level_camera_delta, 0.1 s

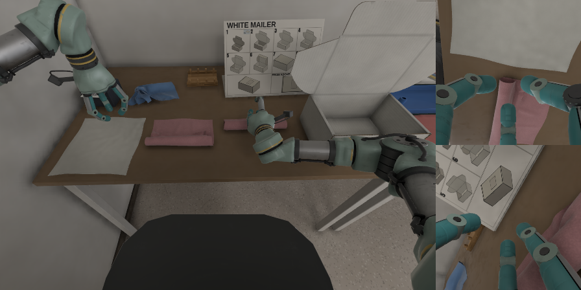R 144 470 558, 0 26 97, 0 97 -26, 34, tips 0 -41 145, 12 12 155, -15 8 155. L -319 378 445, 0 100 0, -64 0 76, 31, tips 0 24 146, 20 -12 147, -20 -12 147. Base. Head 0 50. Camera 538, 0 77 64, 100 0 0

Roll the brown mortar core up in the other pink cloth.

R499506497500500500501t500500500i500500499m499501500 L500500500t500500500i500500500m500500500 B500500500
